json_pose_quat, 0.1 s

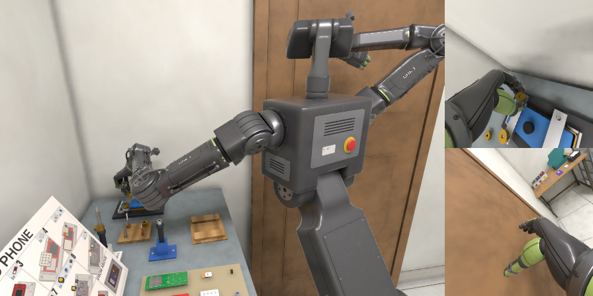R 217 -383 585, 82 -55 -14, -57 -80 -20, 96, tips 15 -12 123, 21 106 124, 4 106 125, -13 107 122, -28 104 102. L 540 487 60, -1 1 -100, -86 -52 0, 19, tips 16 -31 124, 24 -63 125, 6 -66 125, -10 -40 65, -21 -39 59. Base. Camera -529 609 578, 84 -45 -32, -48 -88 -2
{"right": {"position": [0.217, -0.383, 0.585], "rotation": [0.125, 0.697, -0.294, 0.642], "gripper": 0.096, "thumb": [0.015, -0.012, 0.123], "index": [0.021, 0.106, 0.124], "middle": [0.004, 0.106, 0.125], "ring": [-0.013, 0.107, 0.122], "little": [-0.028, 0.104, 0.102]}, "left": {"position": [0.540, 0.487, 0.060], "rotation": [0.004, -0.871, 0.491, 0.006], "gripper": 0.019, "thumb": [0.016, -0.031, 0.124], "index": [0.024, -0.063, 0.125], "middle": [0.006, -0.066, 0.125], "ring": [-0.010, -0.040, 0.065], "little": [-0.021, -0.039, 0.059]}, "base": [0.000, 0.000, 0.000]}

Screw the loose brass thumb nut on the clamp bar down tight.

{"right": {"position": [0.216, -0.382, 0.586], "rotation": [0.125, 0.696, -0.294, 0.642]}, "left": {"position": [0.539, 0.487, 0.060], "rotation": [0.001, -0.759, 0.651, 0.003], "gripper": 0.003, "thumb": [0.016, -0.047, 0.118], "index": [0.022, -0.055, 0.123], "middle": [0.006, -0.057, 0.122], "ring": [-0.010, -0.040, 0.063], "little": [-0.020, -0.039, 0.057]}}
